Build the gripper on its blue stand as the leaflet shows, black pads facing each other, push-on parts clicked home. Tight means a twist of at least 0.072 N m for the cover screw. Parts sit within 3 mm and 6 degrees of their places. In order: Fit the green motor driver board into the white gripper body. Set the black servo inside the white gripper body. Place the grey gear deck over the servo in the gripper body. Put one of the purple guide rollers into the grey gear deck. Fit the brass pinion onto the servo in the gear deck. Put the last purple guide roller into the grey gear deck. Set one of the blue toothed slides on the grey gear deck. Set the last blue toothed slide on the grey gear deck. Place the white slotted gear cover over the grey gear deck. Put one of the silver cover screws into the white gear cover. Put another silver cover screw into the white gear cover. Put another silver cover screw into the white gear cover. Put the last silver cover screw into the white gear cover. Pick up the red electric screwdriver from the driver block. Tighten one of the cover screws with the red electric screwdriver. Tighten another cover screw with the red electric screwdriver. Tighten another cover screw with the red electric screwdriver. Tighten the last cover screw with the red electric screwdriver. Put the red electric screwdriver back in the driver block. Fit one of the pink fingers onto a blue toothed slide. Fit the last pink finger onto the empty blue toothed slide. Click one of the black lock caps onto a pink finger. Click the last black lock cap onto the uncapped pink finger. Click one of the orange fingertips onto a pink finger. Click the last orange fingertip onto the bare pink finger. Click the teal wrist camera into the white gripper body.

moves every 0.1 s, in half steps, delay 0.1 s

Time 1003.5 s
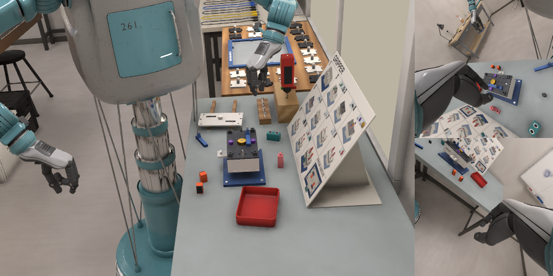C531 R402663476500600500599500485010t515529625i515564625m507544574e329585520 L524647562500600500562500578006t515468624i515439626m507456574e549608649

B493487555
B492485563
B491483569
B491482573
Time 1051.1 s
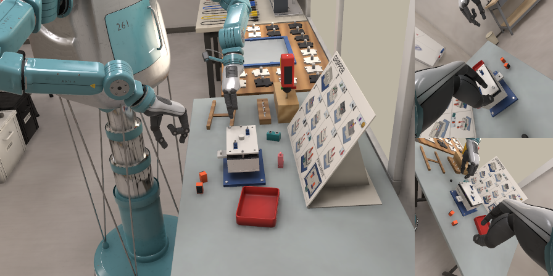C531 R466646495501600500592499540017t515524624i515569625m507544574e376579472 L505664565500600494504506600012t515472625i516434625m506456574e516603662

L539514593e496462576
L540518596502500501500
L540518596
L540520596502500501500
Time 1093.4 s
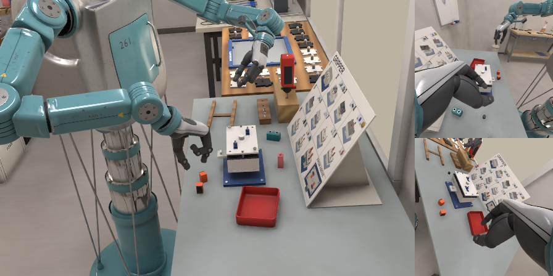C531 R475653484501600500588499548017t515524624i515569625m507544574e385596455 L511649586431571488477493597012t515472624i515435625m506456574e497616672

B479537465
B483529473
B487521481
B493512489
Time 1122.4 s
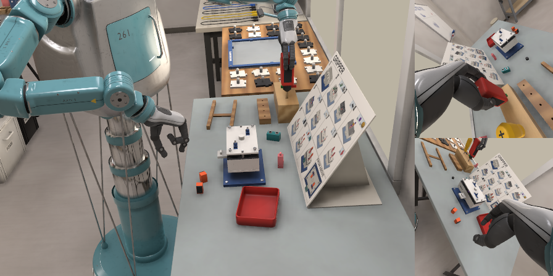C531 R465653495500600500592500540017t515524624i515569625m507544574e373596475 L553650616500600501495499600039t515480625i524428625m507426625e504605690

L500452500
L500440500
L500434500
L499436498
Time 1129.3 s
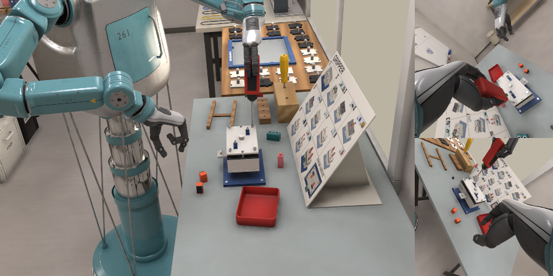C531 R464653495501600500592500540017t515524624i515569625m507544574e373596475 L519628555500600499504501600037t515479624i524428625m506427625e516610644

hold
hold
hold
hold
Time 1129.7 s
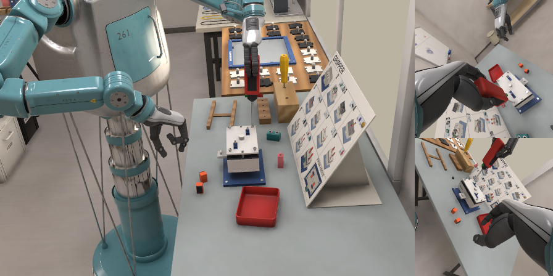C531 R464653495501600500592500540017t515524624i515569625m507544574e373596475 L519628555501600499504501600037t515479624i524428625m506427625e516610644

hold
hold
hold
hold
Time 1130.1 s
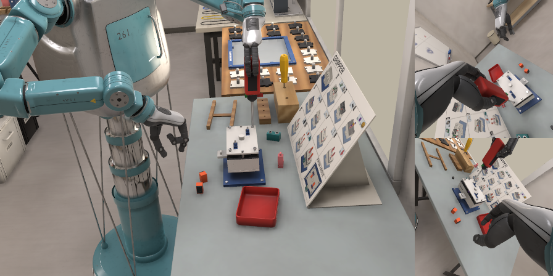C531 R464653495501600500592500540017t515524624i515569625m507544574e373596475 L520628555500600499504501600036t521479624i523427625m505429624e516610644

L498512501t494479495i499515497m501507499
Lt489479495
hold
Lt485480495i501516497m501505499
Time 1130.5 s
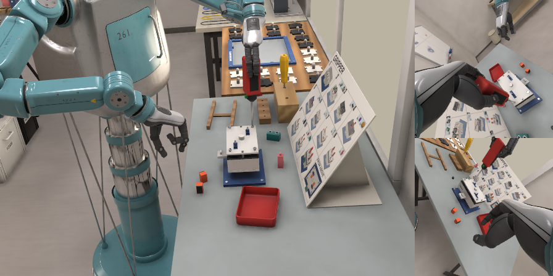C531 R464653495501600500592500540017t515524624i515569625m507544574e373596475 L520628555501600499502501600035t526478624i521426625m506430625e516610644

hold
Lt483480494i502515497m501505498
hold
hold
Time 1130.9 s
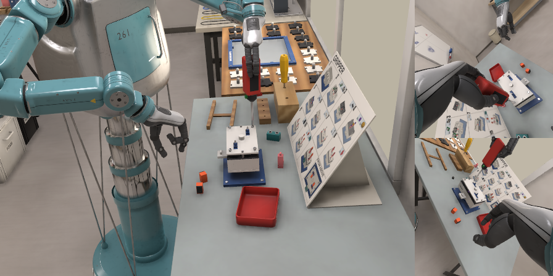C531 R464653495501600500592500540017t515524624i515569625m507544574e373596475 L520628555501600499502501600035t525478624i522426625m506430625e516610644

hold
L497504503502496501500
L497496503502486501500
L497488503500480500500
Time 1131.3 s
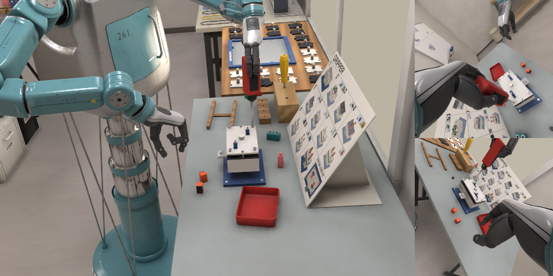C531 R464653495500600500592500540017t515524624i515569625m507544574e373596475 L520628555500600500497500600036t523478624i523426625m506429625e516610644

L497484503500478500500
L499480502500480500500t486480494i500516497
L498478501498480499500
L498478501498480499500
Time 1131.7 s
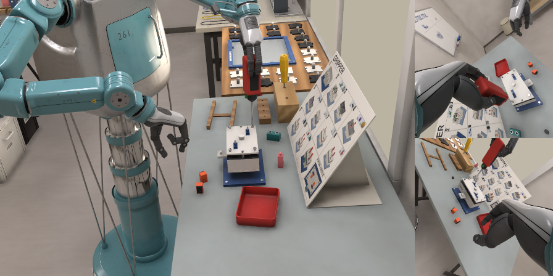C531 R465653495500600500592500540017t515524624i515569625m507544574e373596475 L519627556500600501477499597037t514478624i524426626m507427626e516611644

L498478501500480500500t502479495i498514497m499511497
L498480501500478500500
L496484501500478500500
L498500501500486500500
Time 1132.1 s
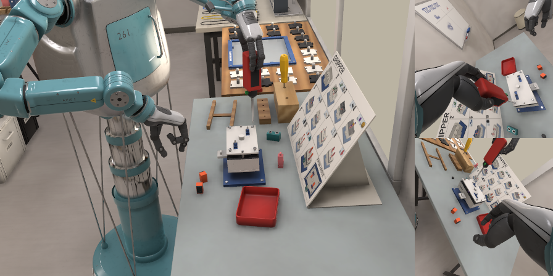C531 R464653495501600500592500540017t515524624i515569625m507544574e373596475 L519624556500600500461500592037t513479624i524427626m506427626e516610642

hold
hold
Lt502478494m500510496
hold
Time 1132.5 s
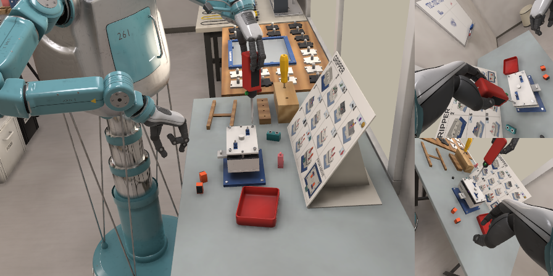C531 R465653495500600500592500540017t515524624i515569625m507544574e373596475 L519624556500600500459500591037t513479624i523427626m507427626e516611642

hold
L498484501502506499500t501483496i500510498m499507498
L492472502500510500500t500486497i500509498m499506498
L479468500500518500500t500489498i500507499m500505499
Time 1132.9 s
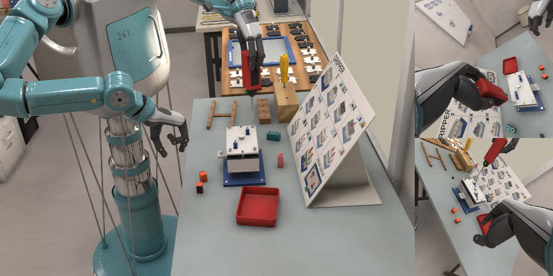C531 R465653495500600500592500540017t515524624i515569625m507544574e373596475 L519623556500600500461500592037t513479624i524428626m507427625e516610642

L466476500500526500500t501490498i499506499m500504499
L456480499500532500500t501491499i499505499
L450488501500534500500t501492499m499503499
L452494500500534500500t501493499
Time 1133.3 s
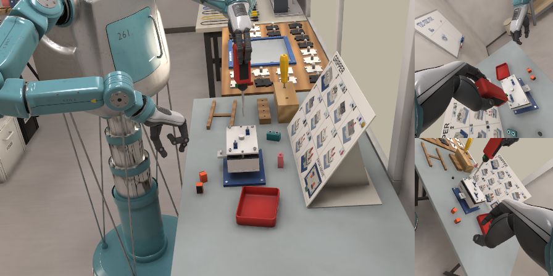C531 R465653495500600500592500540017t515524624i515569625m507544574e373596475 L510618556500600500483500599038t512480624i524428626m507427626e517608640

L456502501501530502500i500504499m500503499
L466510500501524502500
L479516498500520500500t501493499
L489522499500512500500m500502499
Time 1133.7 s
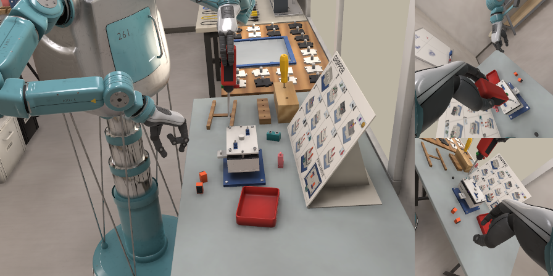C531 R465653495500600500592500540017t515524624i515569625m507544574e373596475 L502620556500600500503500600038t512480624i524427626m507426626e516609640

L496524501
L501516502
L500504500
hold
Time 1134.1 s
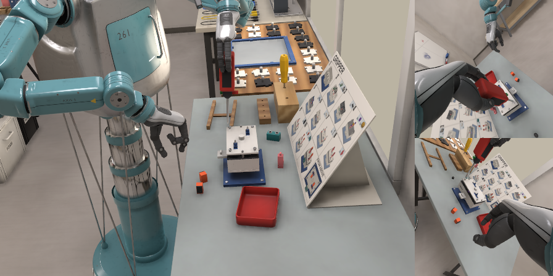C531 R465653495500600500592500540017t515524624i515569625m507544574e373596475 L502624556500600500504500600039t512480624i524427626m507426625e515611641

hold
hold
L502500501
L503502503
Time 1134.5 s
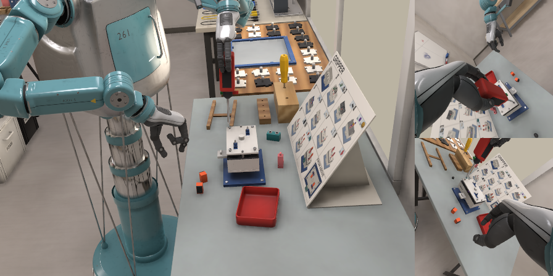C531 R465653495500600500592500540017t515524624i515569625m507544574e373596475 L502624556500600500504500600039t512480624i524427626m507426625e515611641

L501504504
L501506502
L500506500
L500506500
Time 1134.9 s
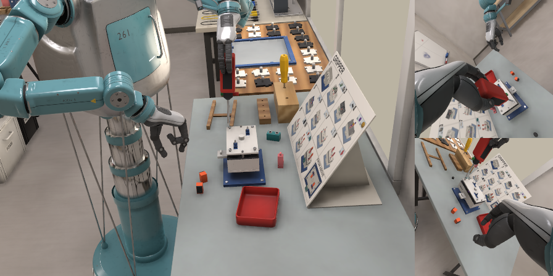C531 R465653495500600500592500540017t515524624i515569625m507544574e373596475 L502625557500600500504500600039t512480624i524427626m507426625e515612642

L500504500
L500504500
hold
hold
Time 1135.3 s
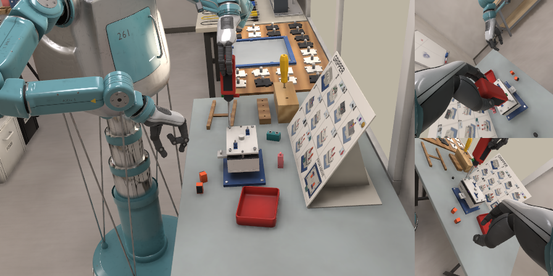C531 R465653495500600500592500540017t515524624i515569625m507544574e373596475 L502626557500600500504500600038t512480624i524427626m507426625e515613643

L500504500t501491498i499505499m500503499
L500508500t501484497i499508499m499507499
L500510500t502477494i499512497m499510497
L498510501
L498512501t503477494m500510497
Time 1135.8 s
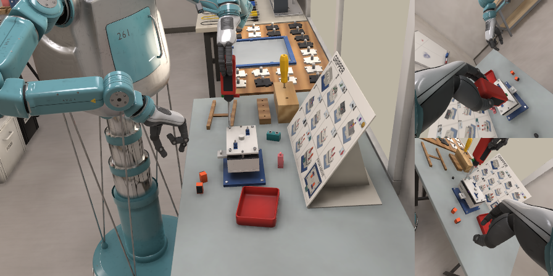C531 R464653495501600500592500540017t515524624i515569625m507544574e373596475 L502627557500600500504500600037t511479624i524428625m507427625e515613643

L499512502
L501512502t504478495
hold
hold
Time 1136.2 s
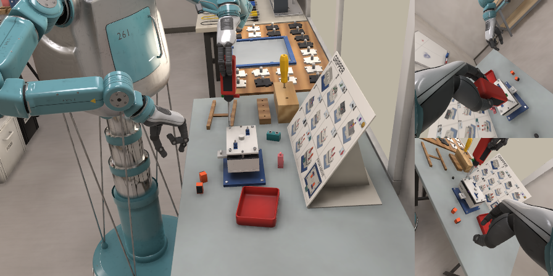C531 R464653495501600500592500540017t515524624i515569625m507544574e373596475 L502627557500600499504501600036t510479624i525429625m507427625e515613643

hold
hold
L498512501t506478495i498511498
L498514501
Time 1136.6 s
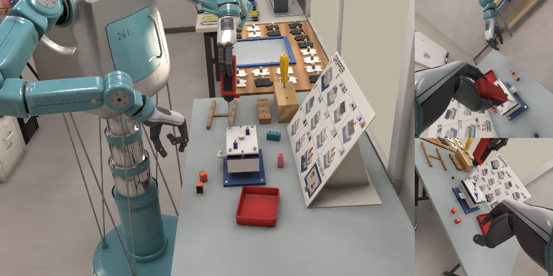C531 R464653495501600500592500540017t515524624i515569625m507544574e373596475 L502627556500600499504501600036t510479624i525429625m507427625e515613643

hold
L499514502
hold
hold
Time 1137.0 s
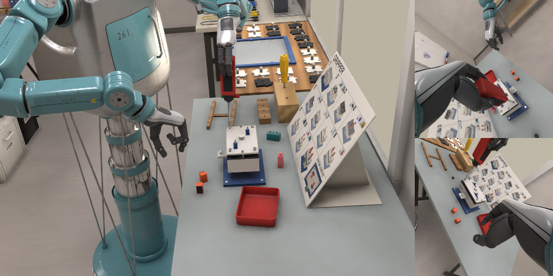C531 R464653495501600500592500540017t515524624i515569625m507544574e373596475 L502627556500600499504501600037t512479624i524428625m507427625e514613643

hold
hold
L501514502
hold
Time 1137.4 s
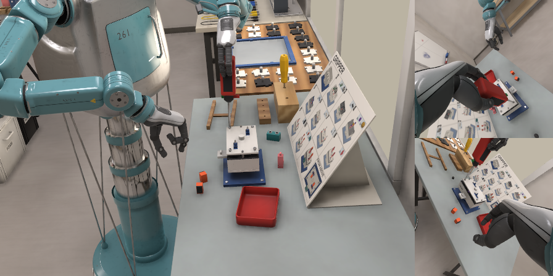C531 R464653495501600500592500540017t515524624i515569625m507544574e373596475 L502627556500600499504501600037t512479624i524428625m507427625e514613643

hold
hold
hold
hold
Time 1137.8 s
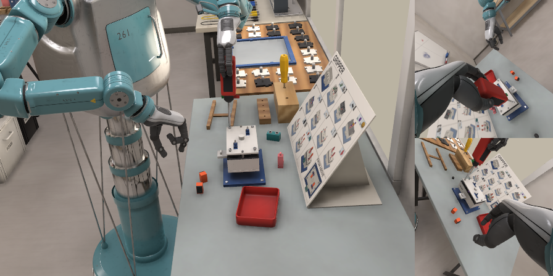C531 R464653495501600500592500540017t515524624i515569625m507544574e373596475 L502628557500600499504501600037t512479624i524428625m507427625e514613643

hold
hold
hold
hold
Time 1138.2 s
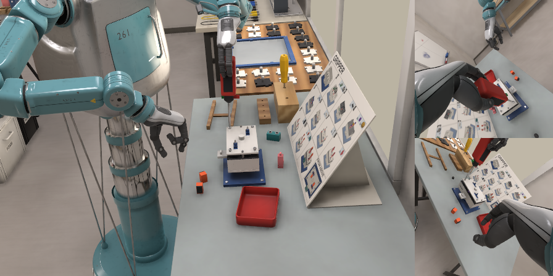C531 R464653495501600500592500540017t515524624i515569625m507544574e373596475 L502628557500600499504501600037t512479624i524428625m507427625e514613643

L498512501t503477494m499510498
hold
hold
L501512502
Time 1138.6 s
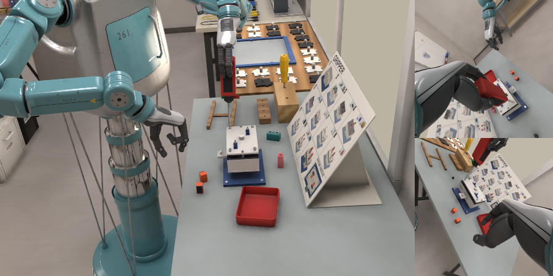C531 R464653495501600500592500540017t515524624i515569625m507544574e373596475 L502628556500600499504501600036t511478624i524428625m507427625e514613643

hold
hold
L499514502t499478494i499515497m500509498
Lt494478494m500507498
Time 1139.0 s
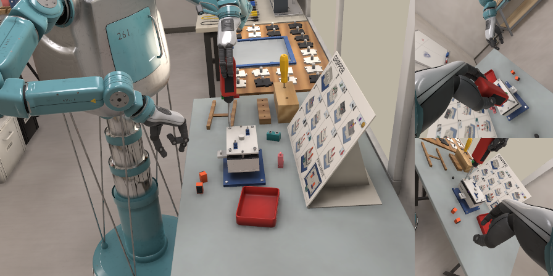C531 R465653495501600500592500540017t515524624i515569625m507544574e373596475 L503628556500600499503501600036t521478624i523425626m506429625e514613643

Lt488478494i500516497
hold
Lt485478494i501516497
hold
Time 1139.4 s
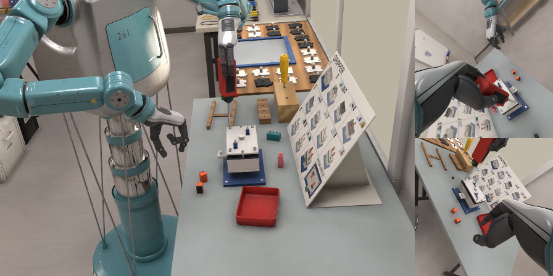C531 R464653495501600500592500540017t515524624i515569625m507544574e373596475 L503628556500600499502501600036t523478624i522425626m506430625e514613643

hold
hold
hold
Lt485478494m501505499
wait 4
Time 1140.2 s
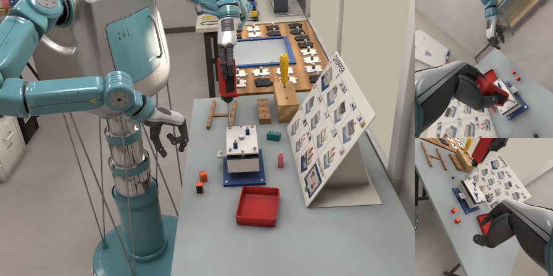C531 R464653495501600500592500540017t515524624i515569625m507544574e373596475 L503628556500600499501501600036t523478624i523425626m506430625e514613643

hold
L496516501
hold
hold
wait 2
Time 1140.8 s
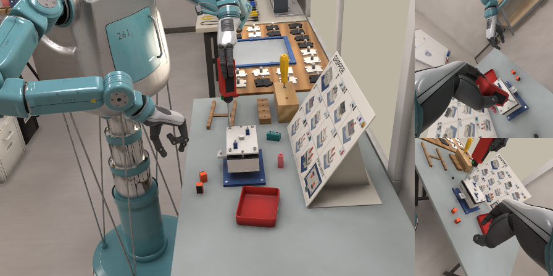C531 R464653495501600500592500540017t515524624i515569625m507544574e373596475 L503628556500600499502501600036t522478624i523425626m506429625e514614643

hold
hold
L499506502
L497496503
L499490502
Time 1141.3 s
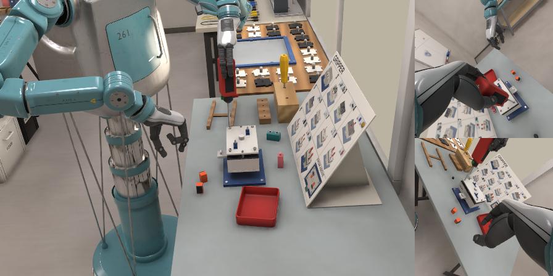C531 R464653495501600500592500540017t515524624i515569625m507544574e373596475 L503628556500600500502500600037t521478624i523425626m506429625e514613643

L498484501
L498480501
L498478501
L498478501498506501500t497478494i499517496m500510496
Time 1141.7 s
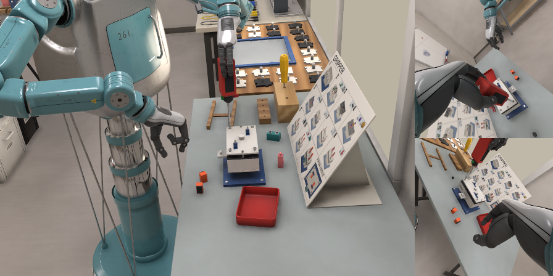C531 R465653495500600500592500540017t515524624i515569625m507544574e373596475 L503627557500600501502499600037t521478624i523424626m506428626e515613643

L498478499
L498478499
hold
hold
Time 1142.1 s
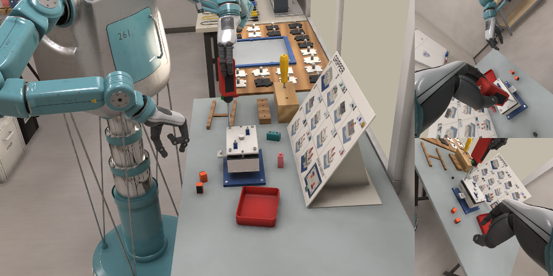C531 R465653495500600500592500540017t515524624i515569625m507544574e373596475 L503626557500600500503500600037t522479625i523425626m506429625e515612643

L498480501
hold
hold
L496482501500492500500
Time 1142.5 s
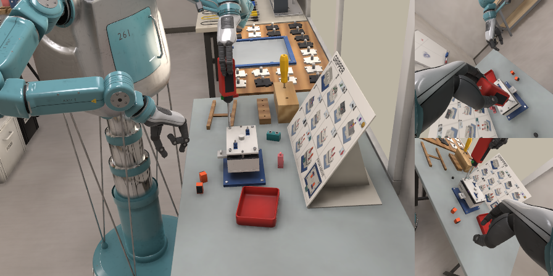C531 R465653495500600500592500540017t515524624i515569625m507544574e373596475 L503626557500600500504500600037t521479625i523425626m506429625e515612643

L496484501500482500500
L497492503502478501500
L499506504502478501500
Lt502477494i499514497
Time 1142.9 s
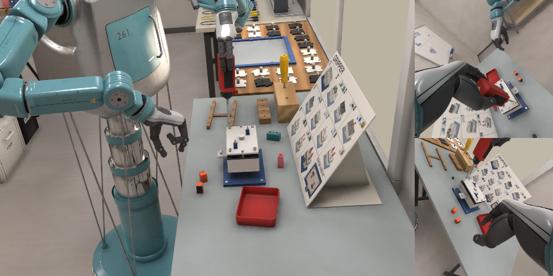C531 R464653495501600500592500540017t515524624i515569625m507544574e373596475 L502623557500600500491500600037t517479624i524426626m507429625e515612641

hold
hold
Lt503477494
hold
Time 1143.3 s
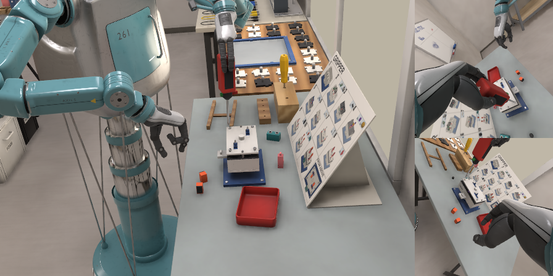C531 R465653495500600500592500540017t515524624i515569625m507544574e373596475 L502624557500600500488500599037t517479625i524426626m507429625e515612641

L500498500
L500498500500504500500t503481496i498512498m499507498
L500496500500514500500t503485497i498511498m499506498
L502496499500520500500t503487497i498510498m499504498
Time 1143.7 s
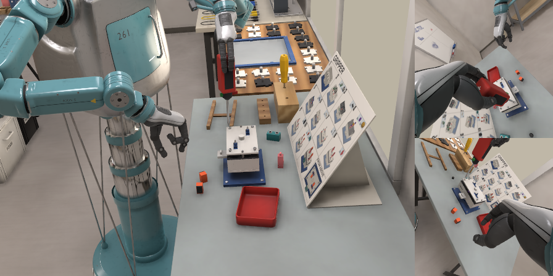C531 R465653495500600500592500540017t515524624i515569625m507544574e373596475 L502624557500600500489500599037t519479625i524426626m507429625e515612641

L502496499500522500500t502488498i499509499m500503499
L499496498500518500500t501490498
Li499508499m500502500
Lt499491498
